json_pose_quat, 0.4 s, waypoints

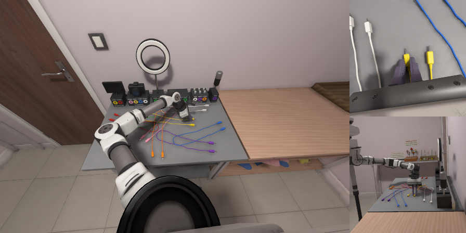R 760 -166 816, -3 -53 -85, -100 5 0, 12. Base. Camera 249 -7 1412, 67 -6 -74, -9 -100 0
{"arm": {"position": [0.760, -0.166, 0.816], "rotation": [0.201, 0.661, -0.698, 0.191], "gripper": 0.012}, "base": [0.000, 0.000, 0.000]}

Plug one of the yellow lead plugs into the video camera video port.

{"arm": {"position": [0.766, -0.138, 0.881], "rotation": [0.182, 0.725, -0.631, 0.209], "gripper": 0.000}}
